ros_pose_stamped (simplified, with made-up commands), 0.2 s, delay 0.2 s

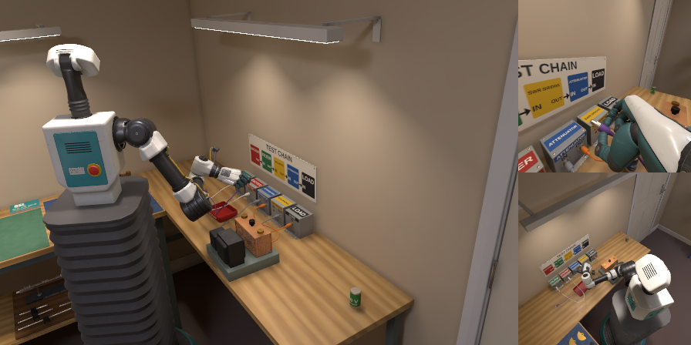R 277 -542 186, 31 -58 -75, -65 -71 28, 3, tips 18 33 106, 18 58 108, 7 46 63, -10 43 55, -22 42 50. Base. Camera -1395 -555 997, 91 -2 -41, -5 -100 -6
pose: {position: {x: 0.2774, y: -0.5416, z: 0.1864}, orientation: {x: 0.888, y: -0.293, z: 0.257, w: 0.244}}
gripper: {position: 0.0033}
thumb: {thumb_x: 0.0183, thumb_y: 0.0333, thumb_z: 0.1064}
index: {index_x: 0.0184, index_y: 0.0577, index_z: 0.1078}
middle: {middle_x: 0.0065, middle_y: 0.0456, middle_z: 0.0627}
ring: {ring_x: -0.0102, ring_y: 0.0434, ring_z: 0.0554}
little: {little_x: -0.0220, little_y: 0.0422, little_z: 0.0503}
base: {forward: 0.0000, left: 0.0000, turn_left: 0.000}

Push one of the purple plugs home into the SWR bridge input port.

pose: {position: {x: 0.2411, y: -0.5928, z: 0.1052}, orientation: {x: 0.893, y: -0.366, z: 0.152, w: 0.212}}
gripper: {position: 0.0000}
thumb: {thumb_x: 0.0204, thumb_y: 0.0476, thumb_z: 0.0991}
index: {index_x: 0.0213, index_y: 0.0436, index_z: 0.0987}
middle: {middle_x: 0.0065, middle_y: 0.0456, middle_z: 0.0628}
ring: {ring_x: -0.0103, ring_y: 0.0437, ring_z: 0.0550}
little: {little_x: -0.0215, little_y: 0.0419, little_z: 0.0508}
base: {forward: -0.0001, left: -0.0001, turn_left: 0.000}
